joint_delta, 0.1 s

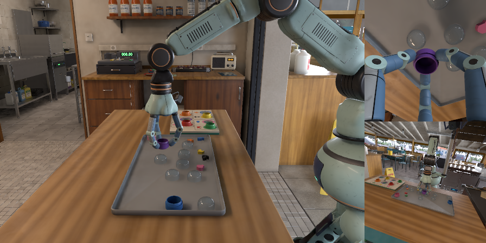R joints -27 41 74 -3 59 -109, 528 279 81, 0 1 -100, -74 67 1, 35, tips 0 -25 146, 22 13 146, -23 13 146. Torso joints 287. Base. Camera 177 991 389, 36 -89 -30, -93 -37 -1

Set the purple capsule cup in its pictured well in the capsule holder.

R555478537503484445485t500507498i491495497m509495496
